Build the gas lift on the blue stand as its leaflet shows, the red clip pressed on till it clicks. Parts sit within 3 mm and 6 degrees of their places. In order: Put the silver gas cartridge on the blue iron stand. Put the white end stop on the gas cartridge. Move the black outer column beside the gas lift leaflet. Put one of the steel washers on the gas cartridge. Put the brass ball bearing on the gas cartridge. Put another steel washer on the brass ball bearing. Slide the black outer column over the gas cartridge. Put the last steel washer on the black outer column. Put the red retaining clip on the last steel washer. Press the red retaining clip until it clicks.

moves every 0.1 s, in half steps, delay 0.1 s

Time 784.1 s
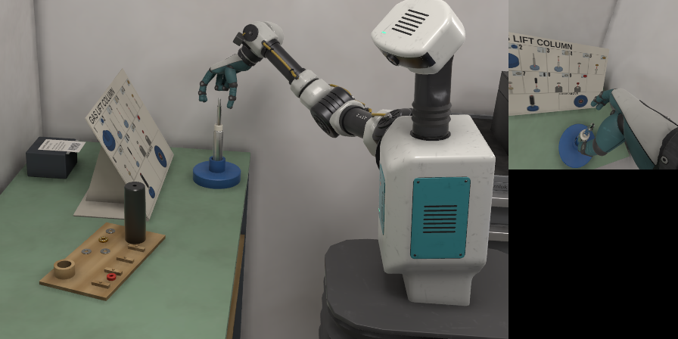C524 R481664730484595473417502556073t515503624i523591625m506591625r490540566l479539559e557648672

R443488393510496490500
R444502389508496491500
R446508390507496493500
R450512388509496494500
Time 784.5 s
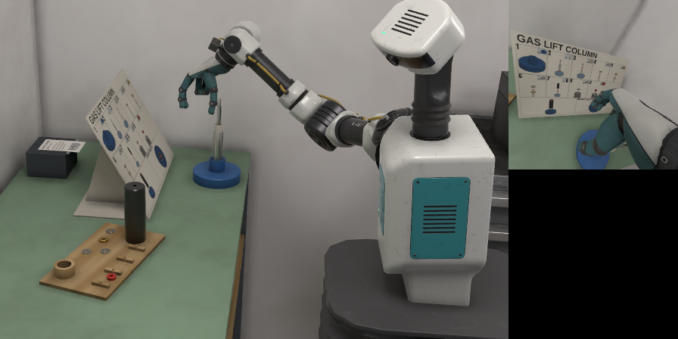C524 R470663709491597479416504554072t515503624i523590625m506591625r490540566l479539559e553655669

R454514389509498494500
R457516388509498496500
R457518388509496496500
R456518390509496496500
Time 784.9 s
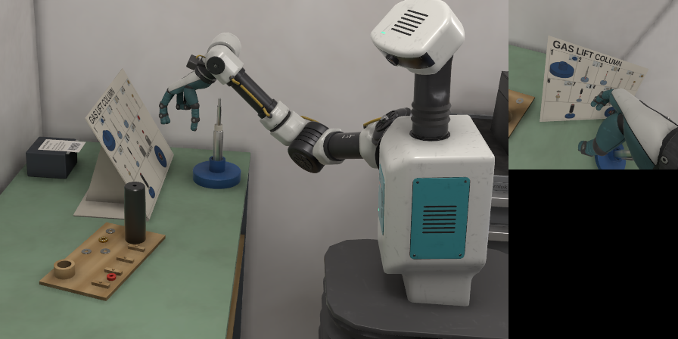C524 R460666687495599486415503553072t515503624i523590625m506591625r490540566l479539559e544666661

R457516388509496496500
R459518386509498498500
R461516384509498498500
R461518386509498498500
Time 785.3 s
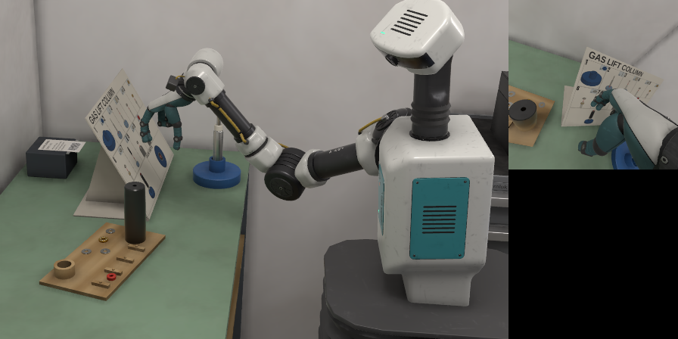C524 R451671666497600492414502551072t515503624i523590625m506591625r490540566l479539559e530677643

R461518388509498498500
R465516395509498498500
R470514404509498498500
R478510426
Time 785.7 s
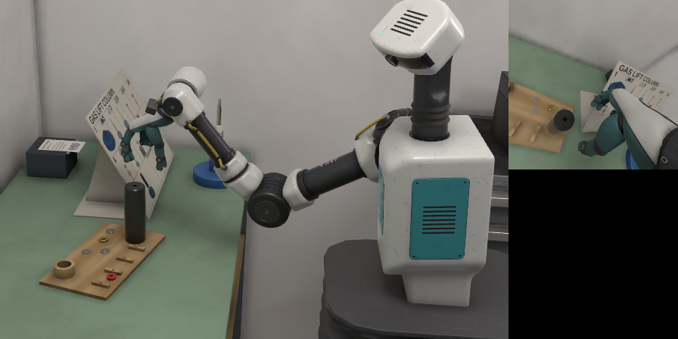C524 R444674647499600496414501550072t515503624i523590625m506591625r490540566l479539559e519682620

R485508450504498499500
R493502474
hold
hold
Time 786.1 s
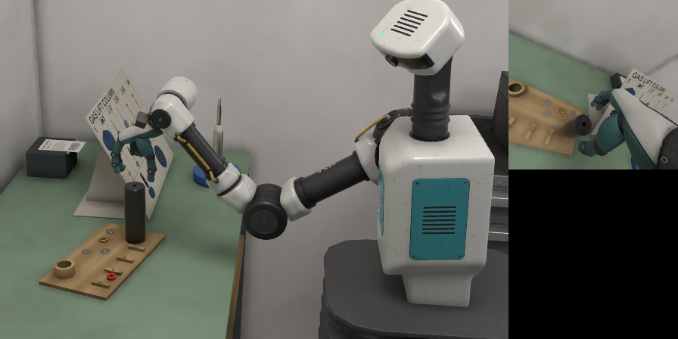C524 R441677636500600500413500549072t515503624i523590625m506591625r490540566l479539559e516683607

hold
R502514500
R500530502t500506500i500494500m500495500
R500544502
R500542500m500495500
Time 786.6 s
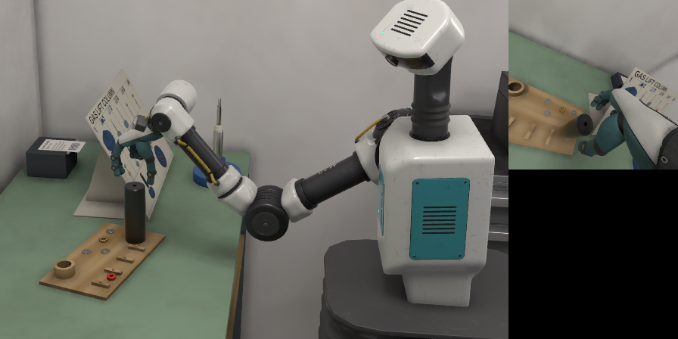C524 R440680636500600500413500549070t515504624i523589625m506589625r490540566l479539559e517685608

R502538498t500505500i500497500
R502530498t500501500i500499500m500499500
R502516498
R500504498
